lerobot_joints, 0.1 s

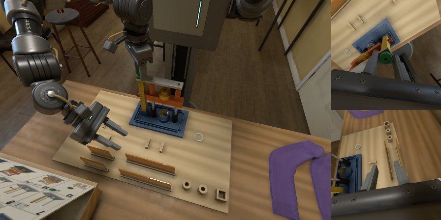R joints 103 24 -125 79 -10 38 -99, 636 -56 983, 0 77 -64, 100 0 0, 38. L joints 122 -8 -99 98 -72 29 151, 416 -64 1057, 0 0 -100, -73 -68 0, 35. Torso joints 704. Base. Camera 829 128 1442, -59 -14 -80, -26 96 2
{"right_j1.pos": 103.3, "right_j2.pos": 24.1, "right_j3.pos": -125.2, "right_j4.pos": 78.7, "right_j5.pos": -10.2, "right_j6.pos": 37.8, "right_j7.pos": -98.7, "right_grip.pos": 35, "left_j1.pos": 121.9, "left_j2.pos": -7.8, "left_j3.pos": -98.8, "left_j4.pos": 97.9, "left_j5.pos": -71.6, "left_j6.pos": 29.1, "left_j7.pos": 151.1, "left_grip.pos": 32, "t1.pos": 704.0, "forward.pos": 0.0, "left.pos": 0.0, "turn_left.pos": 0.0}

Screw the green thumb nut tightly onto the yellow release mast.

{"right_j1.pos": 103.2, "right_j2.pos": 24.1, "right_j3.pos": -125.2, "right_j4.pos": 78.6, "right_j5.pos": -10.2, "right_j6.pos": 37.9, "right_j7.pos": -98.7, "right_grip.pos": 35, "left_j1.pos": 121.9, "left_j2.pos": -7.8, "left_j3.pos": -98.9, "left_j4.pos": 97.8, "left_j5.pos": -71.6, "left_j6.pos": 29.2, "left_j7.pos": 151.0, "left_grip.pos": 18, "t1.pos": 704.0, "forward.pos": 0.0, "left.pos": 0.0, "turn_left.pos": 0.0}
